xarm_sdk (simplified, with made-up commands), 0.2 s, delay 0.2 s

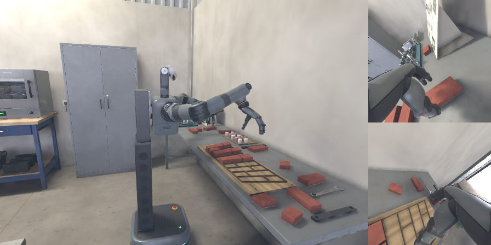R 519 -399 251, -1 0 -100, 57 -82 0, 96, tips 17 -13 122, 29 106 123, 6 107 125, -18 107 121. L 608 524 69, 0 -1 -100, 29 -96 1, 63, tips 17 -7 124, 27 -87 125, 6 -87 124, -13 -41 67. Base. Camera -109 -1358 530, 21 95 -22, 98 -22 1
right.set_servo_cartesian([519.3, -398.9, 251.4, -179.8, 0.3, 34.8])
right.set_gripper_position(850)
right.move_thumb(16.9, -12.7, 121.9)
right.move_index(29.1, 106.0, 123.5)
right.move_middle(5.6, 107.0, 124.6)
right.move_ring(-18.0, 106.8, 121.1)
left.set_servo_cartesian([607.9, 523.7, 69.4, 179.6, -0.1, 16.8])
left.set_gripper_position(562)
left.move_thumb(16.5, -7.0, 123.6)
left.move_index(27.2, -86.8, 125.2)
left.move_middle(5.6, -87.0, 124.4)
left.move_ring(-13.1, -40.5, 66.8)
base.move(0.0, 0.0, 0.0)

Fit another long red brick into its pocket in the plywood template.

right.set_servo_cartesian([518.9, -399.2, 251.6, -179.8, 0.3, 34.7])
left.set_servo_cartesian([609.2, 525.7, 61.6, 180.0, -0.4, 16.9])
left.move_thumb(16.4, -6.3, 123.6)
left.move_index(27.0, -86.9, 125.2)
left.move_middle(5.6, -86.6, 124.5)
left.move_ring(-13.2, -40.7, 66.7)
